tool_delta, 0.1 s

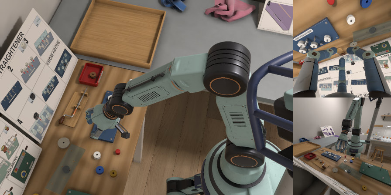R -130 1124 624, -41 90 13, -86 -33 -39, 30, tips 0 -23 146, 19 11 146, -20 11 147. Base. Camera 1242, 4 83 56, 100 -4 0

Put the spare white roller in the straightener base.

R548507511523521508500t500500500i500500500m501499500 B500500500
